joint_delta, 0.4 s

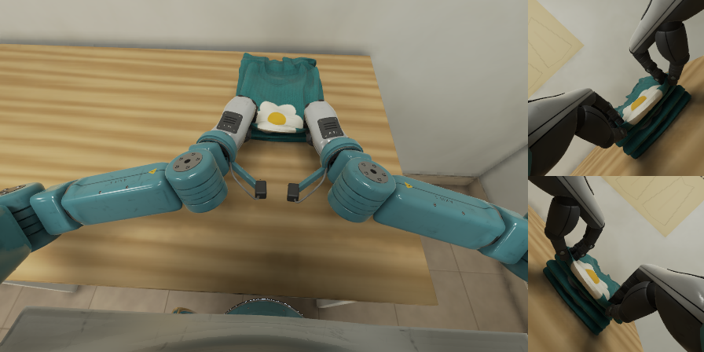R joints 50 34 -71 128 -20 -77 69, 520 -73 879, 60 7 -80, 78 18 60, 0, tips 12 36 125, 17 51 125, 4 52 125. L joints 52 31 -73 126 -20 -78 69, 522 52 881, 60 -8 -80, -78 19 -60, 4, tips 16 -38 123, 21 -57 125, 4 -57 124. Torso joints 230. Base. Camera 168 3 1267, 51 2 -86, 5 -100 0

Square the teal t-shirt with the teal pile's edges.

R493499497511492489498499t504522492i502485494m500495498 L492502497511492492499496t501487495i499513495m500504498 B500500500
